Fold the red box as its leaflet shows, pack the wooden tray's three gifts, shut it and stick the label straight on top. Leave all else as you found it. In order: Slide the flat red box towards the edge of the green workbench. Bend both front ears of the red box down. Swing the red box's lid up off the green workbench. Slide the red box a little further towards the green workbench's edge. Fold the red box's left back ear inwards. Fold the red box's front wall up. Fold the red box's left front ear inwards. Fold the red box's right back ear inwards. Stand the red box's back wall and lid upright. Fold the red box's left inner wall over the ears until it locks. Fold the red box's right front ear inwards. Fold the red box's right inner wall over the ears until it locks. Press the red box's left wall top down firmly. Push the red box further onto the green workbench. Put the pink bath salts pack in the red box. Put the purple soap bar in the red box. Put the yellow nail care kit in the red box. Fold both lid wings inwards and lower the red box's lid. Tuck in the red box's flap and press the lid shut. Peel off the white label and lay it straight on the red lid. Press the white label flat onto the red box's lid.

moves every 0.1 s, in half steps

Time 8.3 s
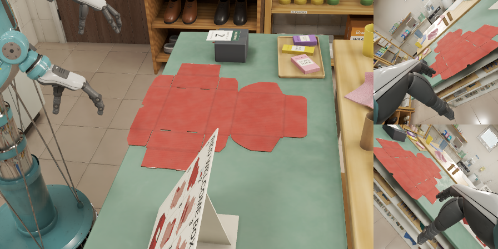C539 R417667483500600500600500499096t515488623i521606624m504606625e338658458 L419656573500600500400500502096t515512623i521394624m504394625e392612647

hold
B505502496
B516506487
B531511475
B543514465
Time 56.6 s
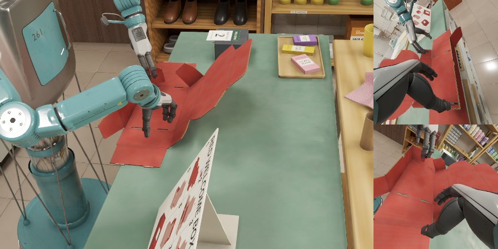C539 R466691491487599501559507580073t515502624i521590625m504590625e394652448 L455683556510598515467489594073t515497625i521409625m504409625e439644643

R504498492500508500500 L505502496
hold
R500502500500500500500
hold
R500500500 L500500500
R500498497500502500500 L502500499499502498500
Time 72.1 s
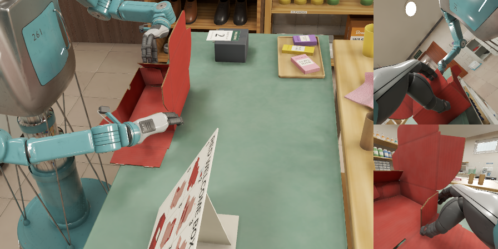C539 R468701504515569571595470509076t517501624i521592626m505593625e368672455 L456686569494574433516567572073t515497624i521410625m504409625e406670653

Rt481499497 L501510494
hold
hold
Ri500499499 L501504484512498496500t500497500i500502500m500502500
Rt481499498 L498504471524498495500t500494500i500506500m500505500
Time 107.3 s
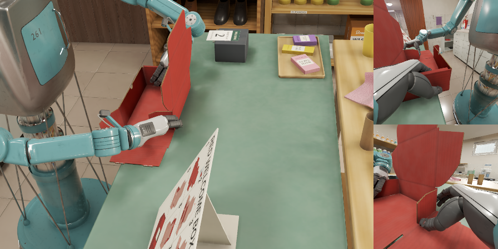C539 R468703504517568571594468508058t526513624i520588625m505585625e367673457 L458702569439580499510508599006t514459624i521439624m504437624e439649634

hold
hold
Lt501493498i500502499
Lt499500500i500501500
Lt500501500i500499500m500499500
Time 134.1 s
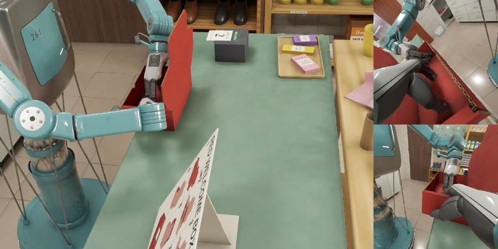C539 R446702510448580528531487594008t513544624i521565624m504569624e398660462 L460704547505600499520500598073t514497624i520408625m504411625e440646636

hold
hold
Rt501508497i500499500
Rt499500500i500501500
Rt500499500m500501500
Rt500499500i500502500m500502500
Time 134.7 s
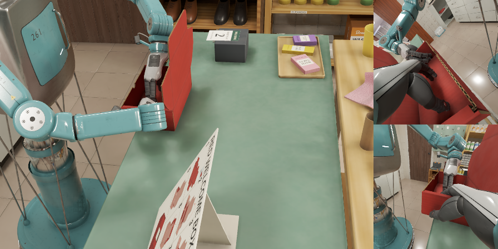C539 R446702511448581529531487594011t513542625i521566624m504569624e398660462 L460704547505600499520500598073t514497624i520408625m504411625e440646636

Rt500499499i500503500m500503500
Rt500499499i500503500m500504500
Rt500489500i500508501m500507501
Rt501481499m500505501
Rt501485500i500504501m500502501
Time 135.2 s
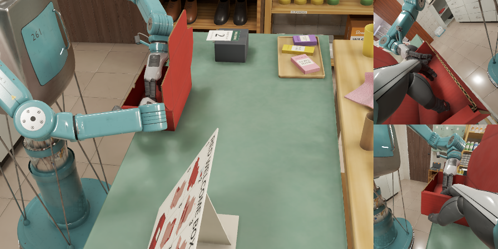C539 R447702511448580529532486594029t514531624i521574625m504577625e399660462 L460704547505600499520500598073t514497624i520408625m504411625e440646636

Rt501493500i500500501m500499501
Ri500498501m500497501
Ri500496500m500496500
R500512500495498506500i500496500m500496500
R501502504490496497500m500496500
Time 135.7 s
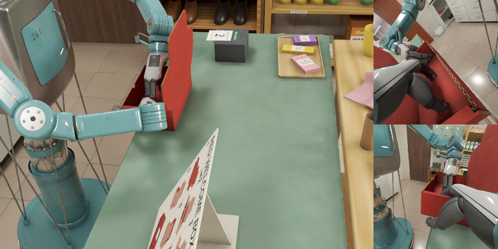C539 R447702511449581528532487594033t515524624i521571625m504573625e398660462 L460704547504600499520500598073t514497624i520408625m504411625e440646636

R499490508486496485500m500497500e490492480
R496480508481496472500
R495474504479496463500
R495472504478498461500
R495468504477504462500
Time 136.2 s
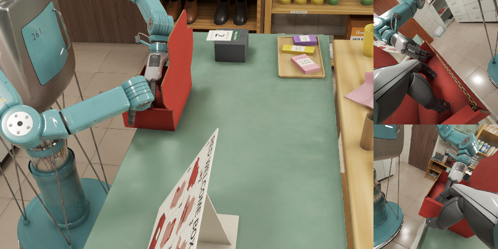C539 R446697512472595512527495596031t515524624i521570625m504570625e392658454 L461704547504600499520500598073t514497624i520408625m505411625e440646636

R495462504473512465500
R497456502474520469500
R498454501474528475500
R502458499477536480500
R502462496481540484500
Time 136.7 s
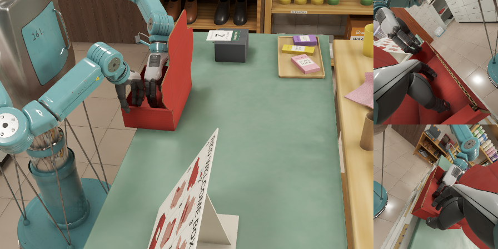C539 R446686512499600491546509588031t515524624i521570625m504570625e388654447 L461704547504600499520500598073t514497624i520408625m505411625e440646636

R503472490483542488500
R506484485482544489500
R505498484486540491500
R506508485490530493500
R504518489495520496500
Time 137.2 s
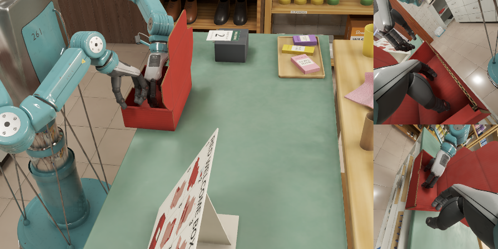C539 R447682508503597476575513565031t515524624i521570625m504570625e389655447 L461704547504600499520500598073t514497624i520408625m505411625e440646636

R504522495497508500500
R502524499
R503524500
R502526499
R499524496
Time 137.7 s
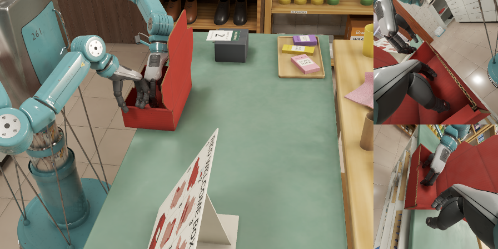C539 R448685508504597476578512562029t515524624i520566624m504570625e388656448 L460704547504600499520500598073t514497624i520408625m504411625e440646636

R498522494498500504500i501505502
Ri501506502
Ri501507502
Ri502508502
Ri502509502
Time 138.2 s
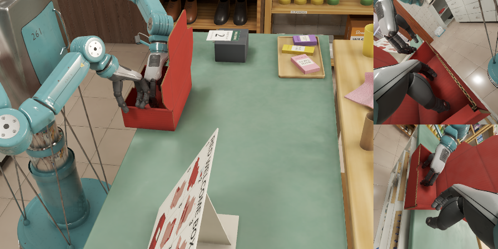C539 R448685508505597476578511562029t515524624i521566624m504570625e387656448 L460704547504600499520500598073t514497624i520408625m504411625e440646636

Ri502510502
Ri501510503
Ri501510503
Ri501511503
R498520494t500498500i502514502m500502500 L498530507t501495500i501505500m500505500
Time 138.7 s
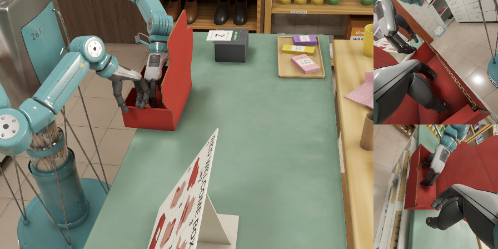C539 R448685508505597477578511562030t515524624i521567625m504570625e387656448 L460704547504600499520500598073t514497624i520408625m504411625e440646636

R497502492496502505500t500492500i502521501m500508500 L498518504t502483500i501513501m500509500
R497480490t501487500i502529500m500513500 L500500503t503469497i500522499m500513499
R504470502500494503500t501483500i501533497m500516500 L498458504503500500500t504458492i500530497m500515498
R510472523504482502500t500486500i499509499m500513500 L499412508497498500500t503466489i500529494m500516497
R515488544511464502500i498496500 L496390518494498502500t502476490i500521494m500517497
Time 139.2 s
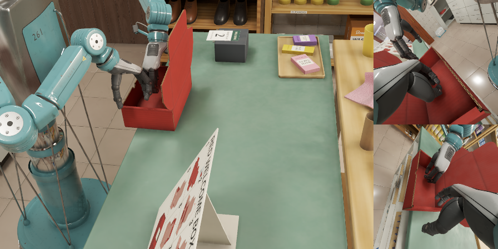C539 R448680510504597478572512568074t515505624i522598625m504589626e390654448 L460692548504600498519501598002t518453616i520440621m504431622e441642638

R523504558518448501500i499491501 L494400535494498505500t497522506i501490503m500499502e501454547
R528510564522442499500 L495436566502496509500e490460560
R525510566519444496500 L498476590513496510500t498524507m500492503e483470558
R514506542510466497500 L500498563
R505504514503488498500
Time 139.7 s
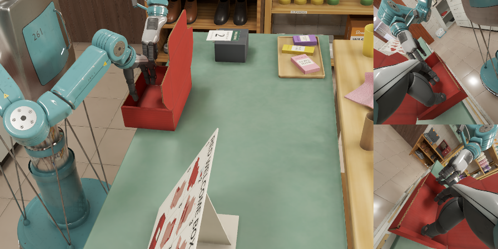C539 R454681525511599495539501592073t515503624i521591625m504591625e396655453 L459681564499600502517498599036t515479624i521428625m504428625e439633651

hold
L499502498501500502500
hold
hold
hold
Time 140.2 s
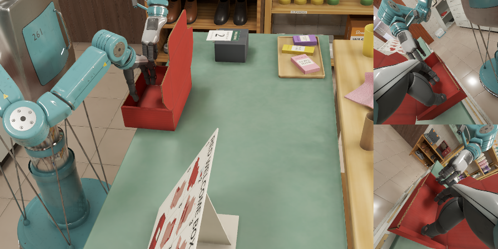C539 R454682524512599495539500592073t515503624i521591625m504591625e396655453 L459681564498600502517498599037t515479624i521427625m504428625e439633651

R512534519502480503500 L498510527497502502500
R523568538508462507500 L496524551493502508500
R523576533507470510500 L498552537491500512500
R512568513503488510500 L504576505492500516500
R503560498 L504578489495500524500
